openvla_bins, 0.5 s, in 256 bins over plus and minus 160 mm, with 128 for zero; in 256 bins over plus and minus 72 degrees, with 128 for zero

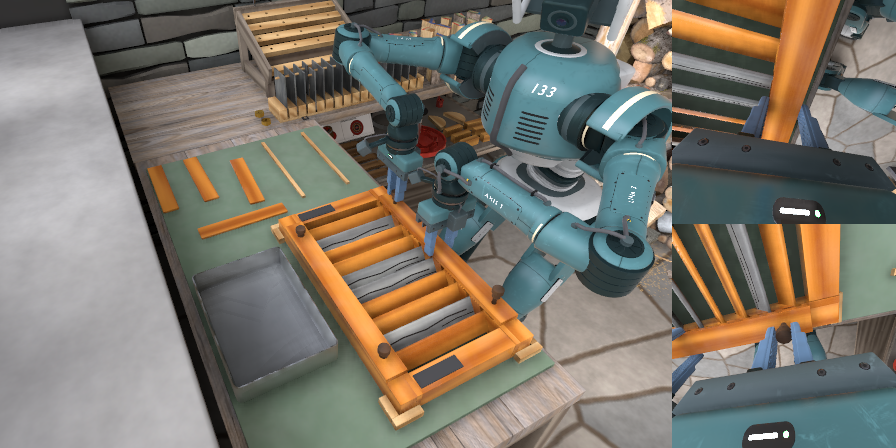R 139 -73 1074, 0 76 65, -46 -58 67, 20. L 219 45 977, 0 76 65, 89 -30 35, 41. Base. Camera 1544, 0 -76 -66

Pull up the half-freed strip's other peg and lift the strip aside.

128 128 127 128 128 128 98 128 128 128 128 128 128 73 128 128 128
